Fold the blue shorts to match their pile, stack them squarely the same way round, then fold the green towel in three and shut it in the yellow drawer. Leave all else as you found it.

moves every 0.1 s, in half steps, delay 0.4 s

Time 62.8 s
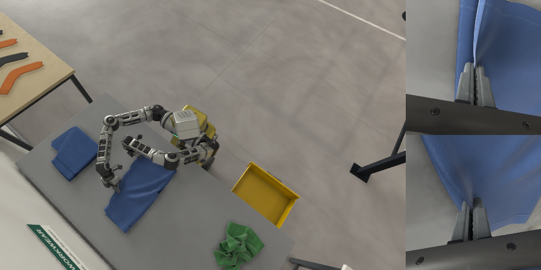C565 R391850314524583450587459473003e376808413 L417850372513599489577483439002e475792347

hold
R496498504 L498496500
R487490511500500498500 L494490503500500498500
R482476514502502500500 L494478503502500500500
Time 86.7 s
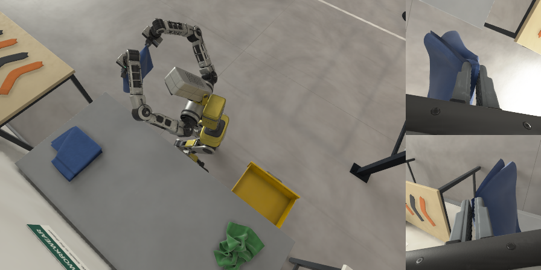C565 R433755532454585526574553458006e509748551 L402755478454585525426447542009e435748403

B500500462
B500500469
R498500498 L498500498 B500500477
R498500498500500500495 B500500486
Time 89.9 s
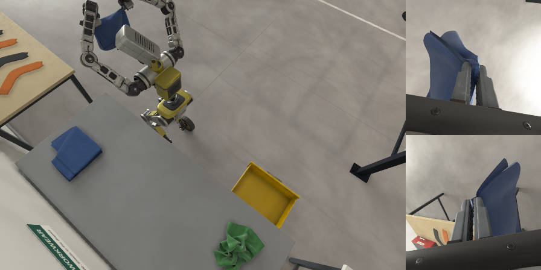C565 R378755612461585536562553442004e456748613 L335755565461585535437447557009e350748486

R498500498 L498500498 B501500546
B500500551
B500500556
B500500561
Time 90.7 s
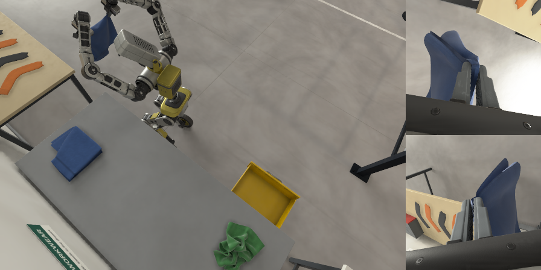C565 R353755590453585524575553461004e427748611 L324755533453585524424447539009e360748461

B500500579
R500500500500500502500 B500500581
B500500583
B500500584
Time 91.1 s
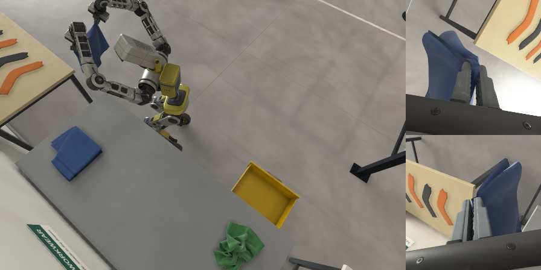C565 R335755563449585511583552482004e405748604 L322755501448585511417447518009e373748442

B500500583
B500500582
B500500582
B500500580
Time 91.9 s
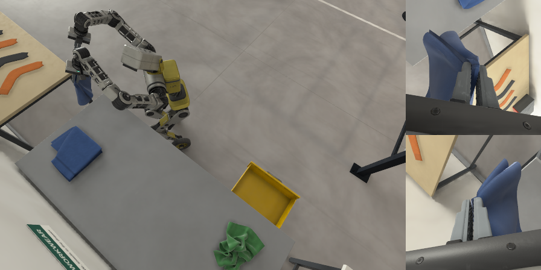C565 R323755502449585485581553524004e364748572 L341755442449585485419447476009e415748415

B500500563
R500498502 B500500558
B500500552
B500500546
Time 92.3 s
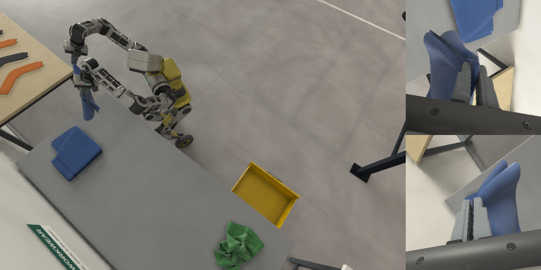C565 R327755479453585475575553539004e352748553 L356755423453585476425447461009e436748410

L500500502 B500500541
R500500502 B500500534
B500500527
B500500520
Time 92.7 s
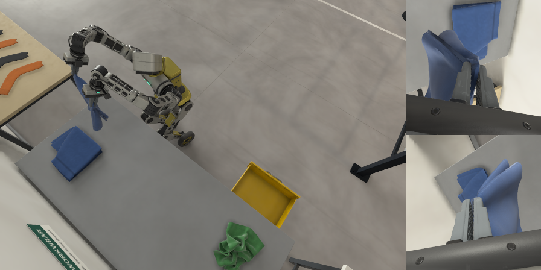C565 R333755460458585468568553551004e346748537 L371755410458585468432447449009e452748410

L498498500 B500500514
R500498502 L498498502 B500500507
B505500502
B518500499
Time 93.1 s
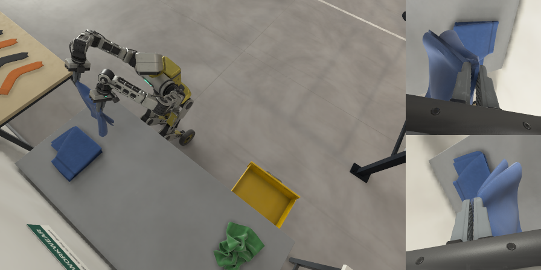C565 R338755450461585464563553557004e344748528 L380755404461585465437447443009e461748411

B534500500
R494504495502500500500 B546500500
B553500500
B554500500
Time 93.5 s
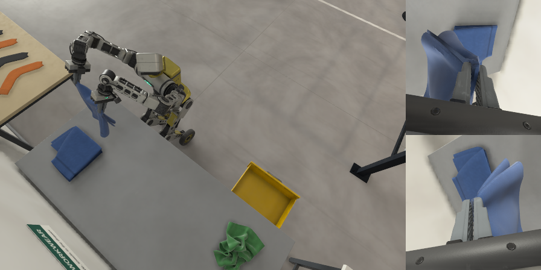C565 R337754448461585463562553557004e342748525 L380755401461585464437447443009e460748409

B549500501
B538500501
B524500500
B509500500
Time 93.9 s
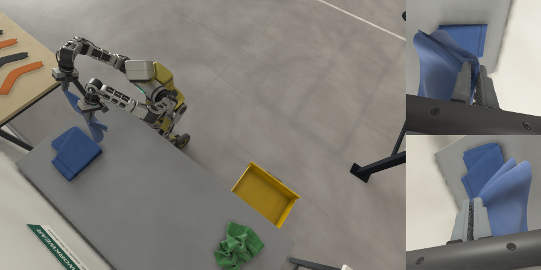C565 R319755429461585464562553558004e327748509 L362755382461585464437447443009e445748393

hold
hold
hold
hold
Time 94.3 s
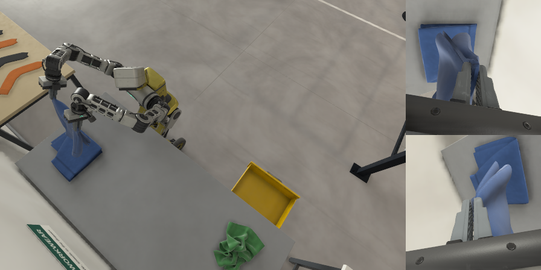C565 R313755422461585464562553558004e319748500 L356755376462585464437447442009e437748384

hold
hold
hold
hold
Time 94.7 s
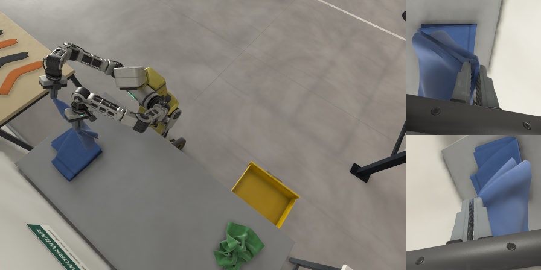C565 R314755422461585464562553558004e320748500 L357755376461585464437447443009e437748385

hold
hold
hold
hold
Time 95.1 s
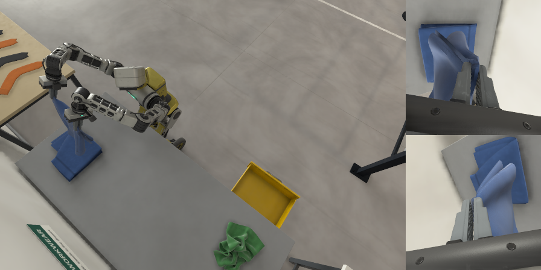C565 R314755422461585464562553558004e319748500 L357755376461585464437447443009e437748384

hold
hold
hold
hold
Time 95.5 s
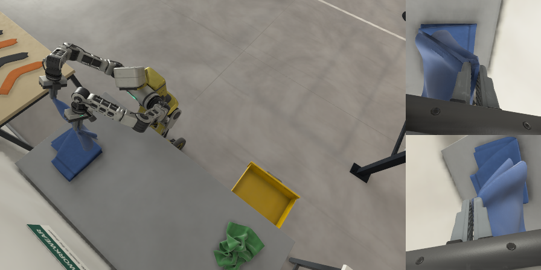C565 R314755422461585464562553558004e319748500 L357755376461585464437447443009e437748384

hold
hold
hold
hold
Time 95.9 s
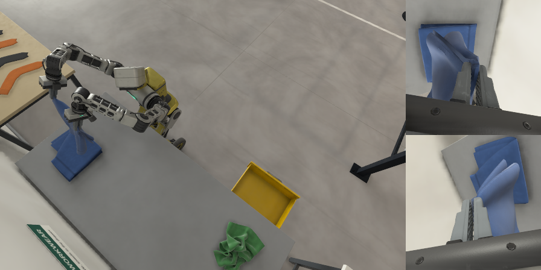C565 R314755422461585464562553558004e319748500 L357755376461585464437447443009e437748384

hold
hold
hold
hold
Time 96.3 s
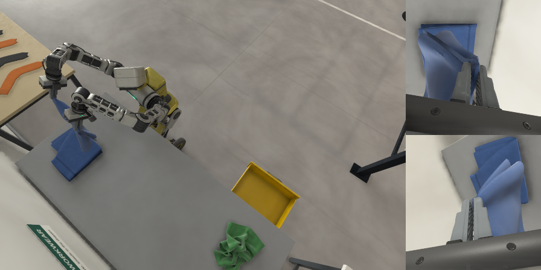C565 R314755422461585464562553558004e319748500 L357755376461585464437447443009e437748384

hold
hold
hold
hold
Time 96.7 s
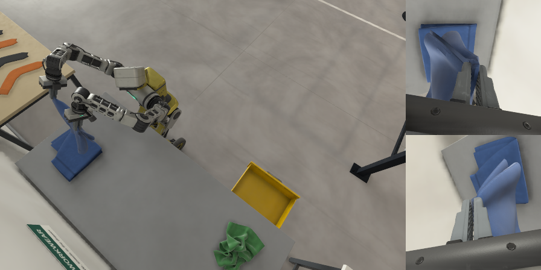C565 R314755422461585464562553558004e319748500 L357755376461585464437447443009e437748384

hold
hold
hold
hold
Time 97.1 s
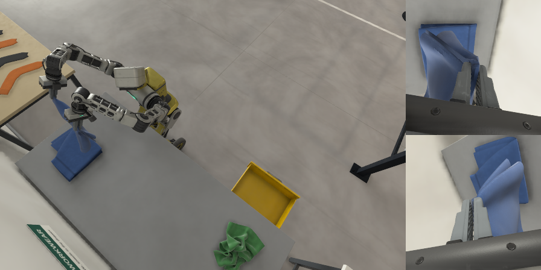C565 R314755422461585464562553558004e319748500 L357755376461585464437447443009e437748384

hold
hold
hold
hold
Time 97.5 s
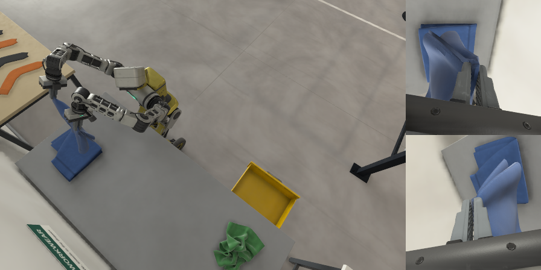C565 R314755422461585464562553558004e319748500 L357755376461585464437447443009e437748384

hold
hold
hold
hold
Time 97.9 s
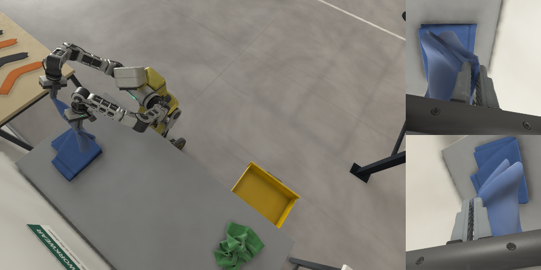C565 R314755422461585464562553558004e319748500 L357755376461585464437447443009e437748384

hold
hold
hold
hold
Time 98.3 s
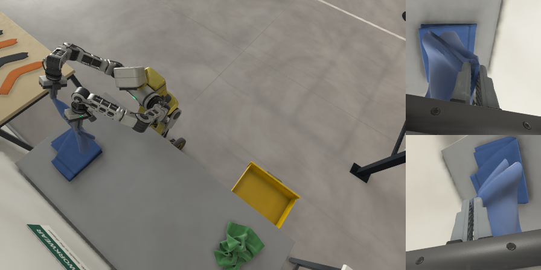C565 R314755422461585464562553558004e319748500 L357755376461585464437447443009e437748384

hold
hold
hold
hold
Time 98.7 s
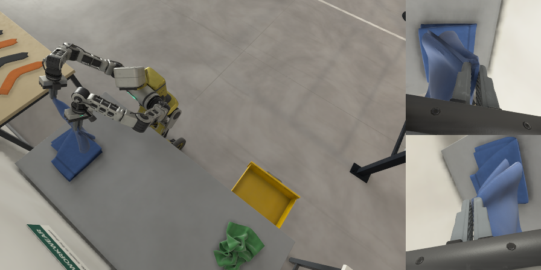C565 R314755422461585464562553558004e319748500 L357755376461585464437447443009e437748384

hold
hold
hold
R491500495498500502500 L492500497498500502500
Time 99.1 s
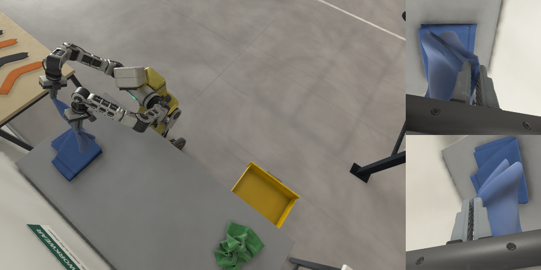C565 R314755422461585464562553558004e319748500 L357755376461585464437447443009e437748384

R481500488498498504500 L485500492498498502500
R470502480498498504500 L478502485498496504500
R465502476496496504500 L472502481495496506500
R459502471493496505500 L468504478493496505500
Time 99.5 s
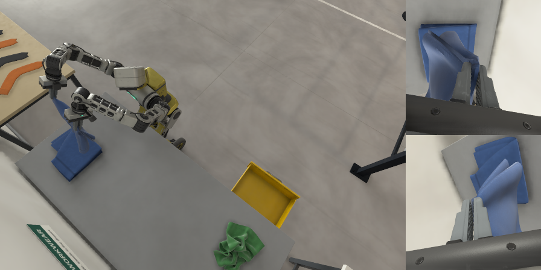C565 R313755422460584463562554557004e319748500 L356755376461584463438446443009e437748384

R453504470493496507500 L464504478493496505500
R453506468493496507500 L464504478493496507500
R453506468491496507500 L465506476493496507500
R455506469491496507500e493510493 L465508476493496507500
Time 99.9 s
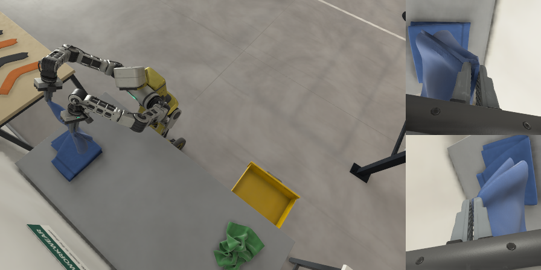C565 R304756416459582460558558557004e318750498 L349756371459582459441442443009e433749385

R453508468493496507500e495510491 L463508476491496507500
R455510467493494507500e493512487 L463510474491496507500
R458512465491494507500 L465510472493496507500
R458512465491496507500 L465510470493494507500
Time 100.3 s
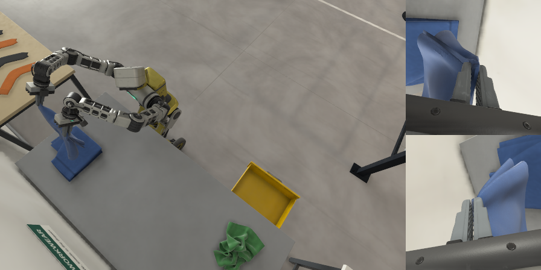C565 R295757410457578455554563556004e316753496 L342757367457578455445438444009e428750386

R458512465491496507500 L465512472491494507500
R460512465491496509500 L467514470491496509500e484508502
R462514463491494509500 L467514468491496509500e486510502
R464516462491494509500 L470514466493494509500e480512502
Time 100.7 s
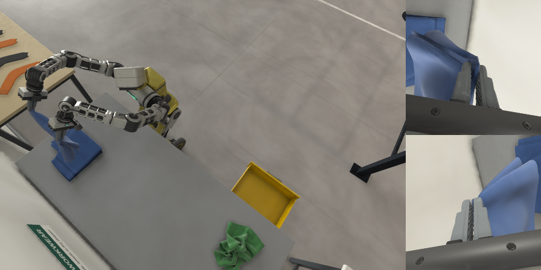C565 R284760401455572448548569554004e314757492 L333760360455573448451431446009e423752387

R462516459491496507500 L468516464493494507500
R464516460491498507500 L468518464491496507500
R468518460491498509500 L470520462489498509500
R468522460491498509500 L472520463489500509500
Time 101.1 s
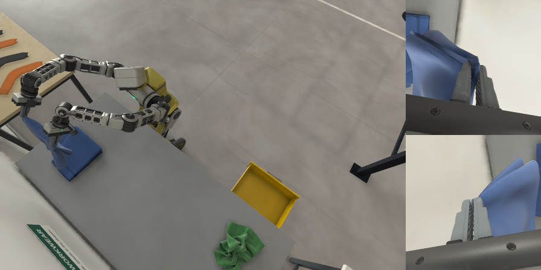C565 R277763394453567443543574552004e313761488 L327763354453567443457426448009e419755387

R468524460489500509500 L472522463491500509500
R470526462489500509500 L470526464491500509500
R472528465489500509500e498516482 L472528465489500507500
R472530467491500507500 L472530465489500507500
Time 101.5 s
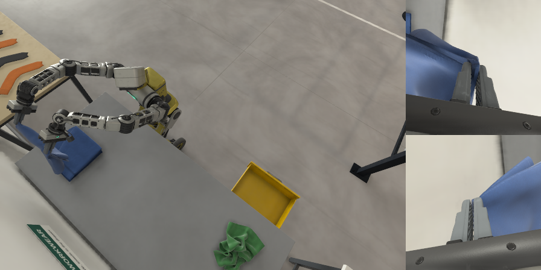C565 R269768385451561438537579548004e313765483 L320768345450560438462420453009e414760387

R474530467491500507500 L474530467491500509500
R477528469491500507500 L475530469491500507500
R481526474491500507500 L479526471491500505500
R484520480493500505500 L482520478493500505500
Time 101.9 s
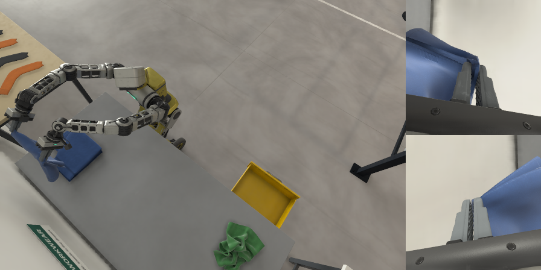C565 R263774377447553434533585542004e313770478 L313774337447553433467415459008e410765386

R487516486496500504500 L488514484495500506500
R495506493 L495508493
hold
hold
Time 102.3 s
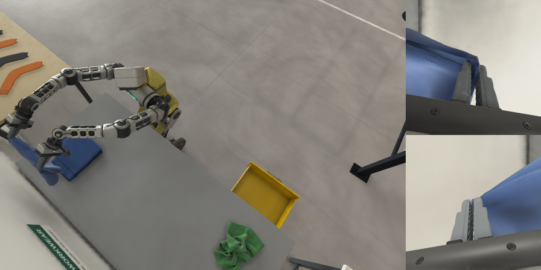C565 R258780371445547431529588537004e313775474 L308780331445547431471412464008e407771386

R500498502
hold
hold
hold
